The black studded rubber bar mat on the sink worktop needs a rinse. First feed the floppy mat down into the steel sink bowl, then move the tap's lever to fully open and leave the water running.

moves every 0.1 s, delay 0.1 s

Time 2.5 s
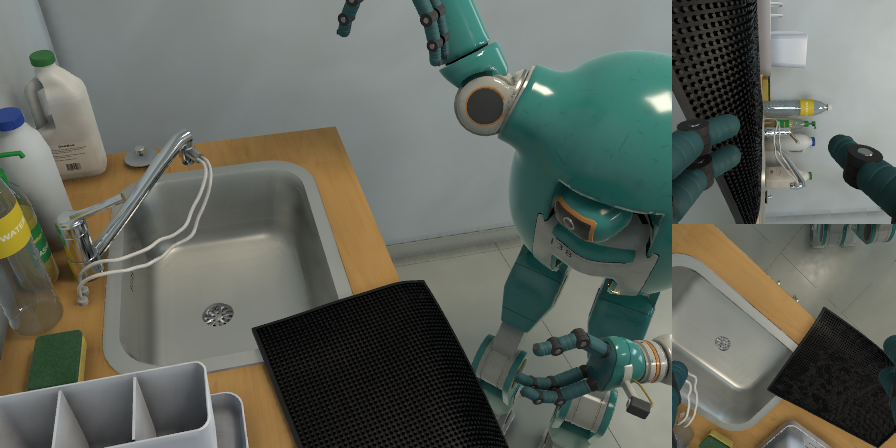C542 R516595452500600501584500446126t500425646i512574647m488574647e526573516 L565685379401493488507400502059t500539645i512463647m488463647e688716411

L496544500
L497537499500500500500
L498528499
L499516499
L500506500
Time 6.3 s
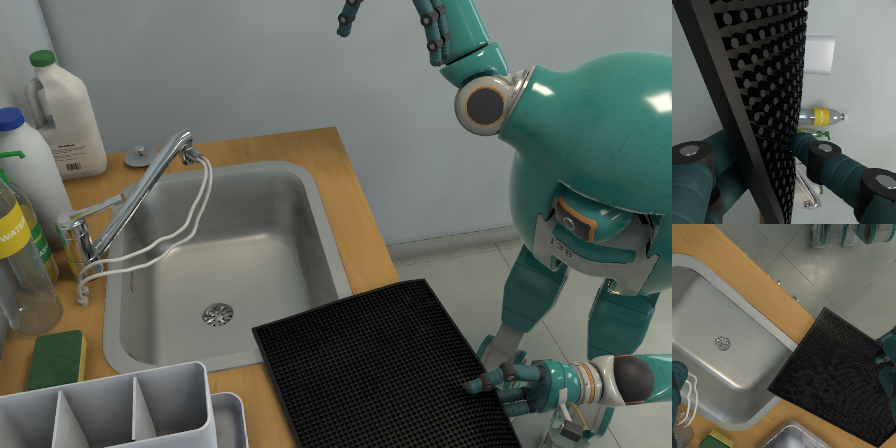C542 R516595452500600501584500446126t500425646i512574647m488574647e526573516 L546691377401493487507400502004t500513646i512491647m488493647e670719409

Lm500526485
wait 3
R499500501t500501500i500499500m500499500 L499499501
R493502505500496503500t500509500i500491500m500491500e500502504 L498491502501501498500
R485504510501492507500t500512500i500488500m500488500e500504509 L496480504501501496500
R479506515501490509500t500511500i500489500m500489500e497507513 L493468507502502494500
R476507517501488511500t500508499i500490499m500490499e494511516 L492459508503503492500
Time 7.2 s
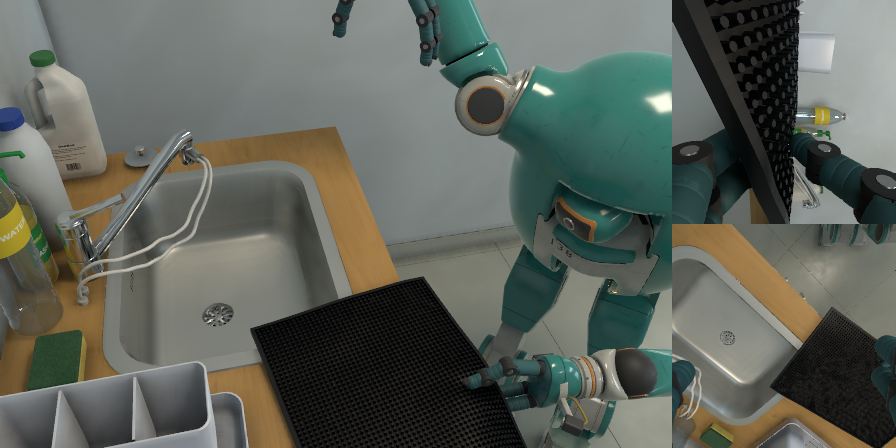C542 R513596454495600501587505451116t500433646i512566647m488566647e526574518 L545687378401496488504400501003t500512646i512491647m488493647e666719412

R474508518502487512500t500507500i500489500m500489500e493514517 L491454509503503491500
R474507518502487512500t500506500i500489500m500489500e492516517 L489453510503504492500
R475507519502487512500t500506500i500488500m500488500e491518518 L487451512503505492500
R475507519502487511500t500507500i500489500m500489500e491520518 L484452514502505492500
R475507519502487511500t500508500i500489500m500489500e491522518 L481453515502505492500
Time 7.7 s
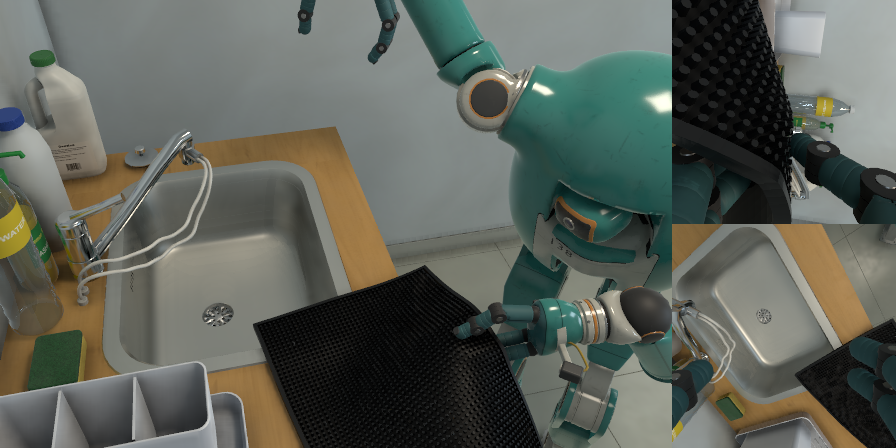C542 R497600465472596500593527476086t500445646i512548647m488548647e521585529 L539661384401514496487401496002t500511645i512491647m488492648e635711402

R475507519501487512500t500508500i500488500m500488500e490525518 L479454515502505492500
R474508519501487512500t500508500i500490500m500490500e492526519 L478452517502506493500
R474508519502488512500t500509500i500495500m500495500e498525519 L477454518502506493500e457451467
R475507519502488511500t500509500i500496500m500496500 L475455518502505493500e465447462
R476507518502487511500t500510500i500498500m500498500 L474457517502504493500e469444469
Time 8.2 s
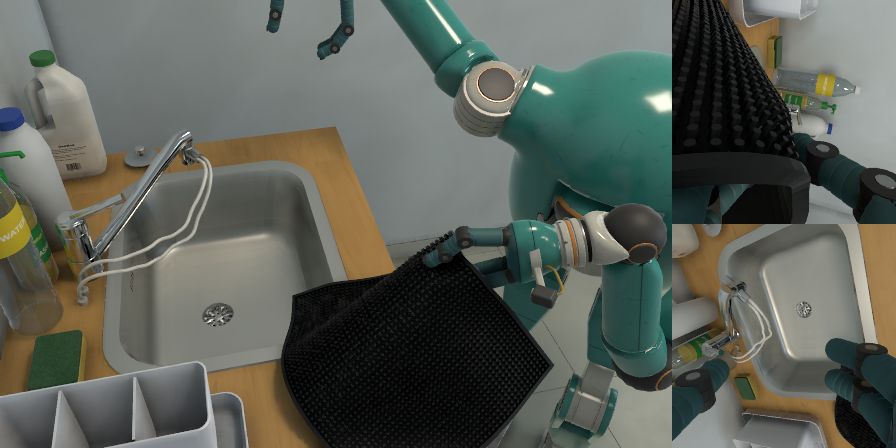C542 R482604475453588493588547500061t500457646i512535647m488535647e518599540 L527637393404529506471404495002t500511645i512490647m488491648e609687386

R475507519502487512500t500503499i500495499m500495499 L472458521502503494500e472442476
R475507519501488512500t500513498i500488498m500488498 L470461523502502495500e473445489
R480506516501490510500t500504499i500498499m500498499 L468464523501501495500e475447498
R485505512501492507500t500502500i500503500m500503500e506517511 L467467524501500495500t500470481e478447502
R492502506t500497501e500512505 L465471522501499496500
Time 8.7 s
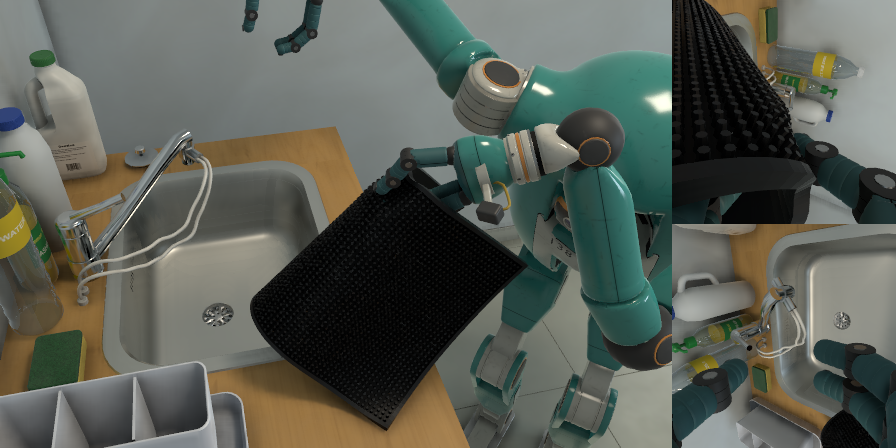C542 R470607483440579484576562519041t500469645i512527646m488527646e524608549 L512619403409540510460409494002t500510645i512490648m488491648e596662380

R498500501500499501500i500504501m500504501 L462476520501499496500e483454513
L460481518501498497500e487455513
R501500500 L460486515501497498500e490457513
L459490513501496498500e492459517
L460493510501496498500e493460522
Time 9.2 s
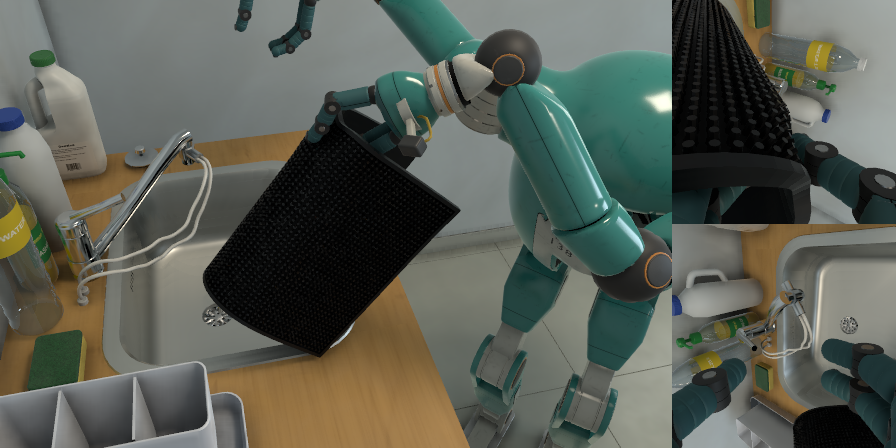C542 R468608484439577482573564522050t500466646i512533647m488533647e524611550 L491609414413548508452413491002t500510645i512490648m488491648e588636387

L461494509500496499500e494461528
Re500500500 L464496508500496499500e495462533
L471497506500496500500e497464534
L479496504501497500500
L489496501
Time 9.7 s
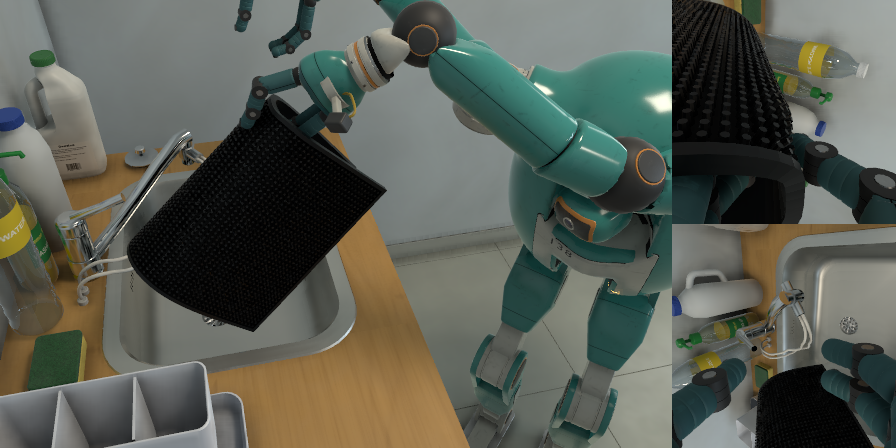C542 R468608484439577482574564522050t500466646i512533647m488533647e524611550 L471607419414552502448415486002t500510645i512490648m488490648e585614404

L497497500
hold
hold
L500498499500499501500
hold
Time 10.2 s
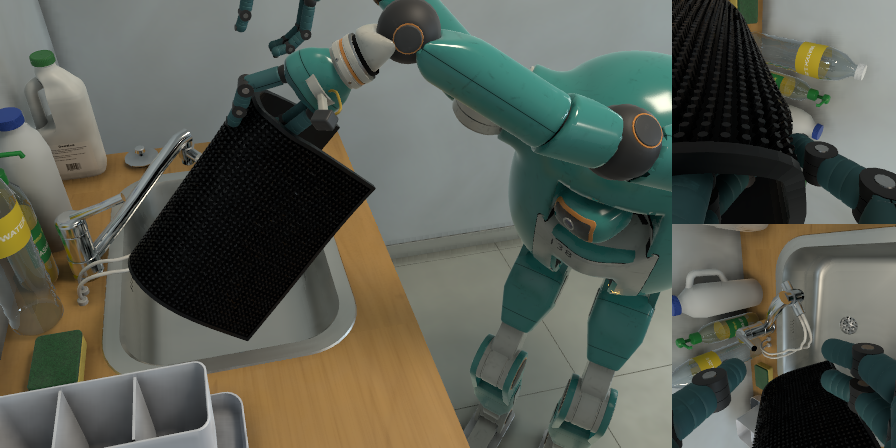C542 R468608484439577482574564522050t500466646i512533647m488533647e524611550 L468607419414552502449416485002t500510645i512490648m488490648e585609410

L501498500500500501500
R501499500
hold
hold
hold
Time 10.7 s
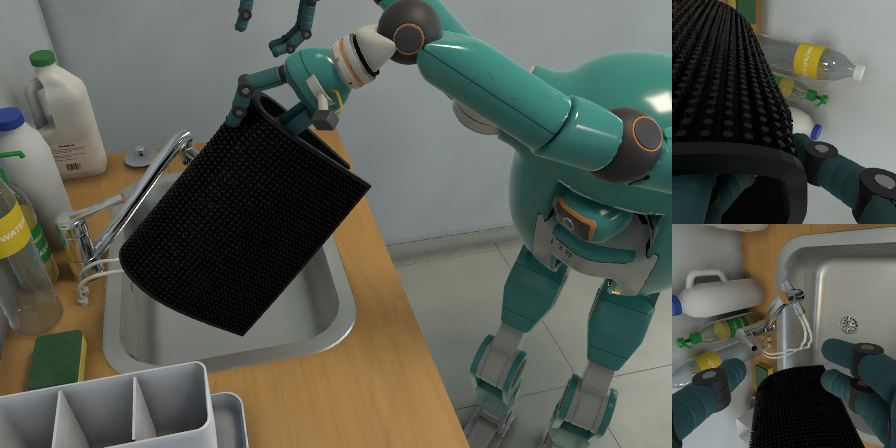C542 R468608484439577482574564522050t500466646i512533647m488533647e524611550 L468607419414551501449415485002t500510645i512490648m488490648e585610409

hold
hold
hold
hold
hold
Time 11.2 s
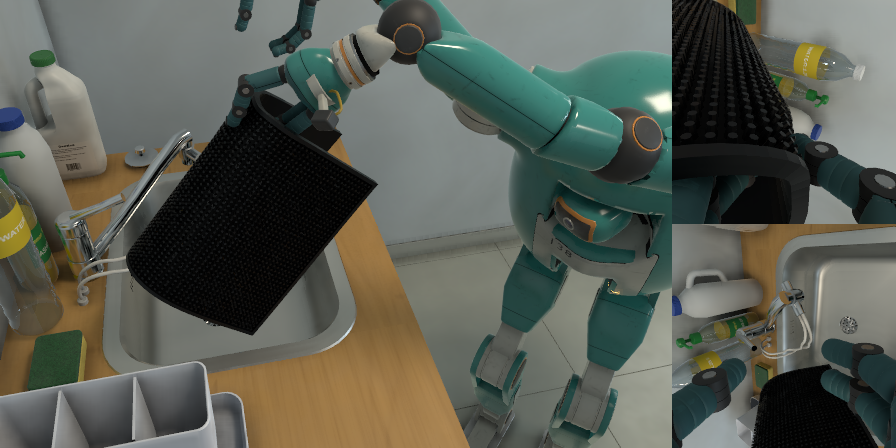C542 R468608484439577482574564522050t500466646i512533647m488533647e524611550 L468607419414551501449415485002t500510645i512490648m488490648e585610409

hold
hold
hold
hold
hold
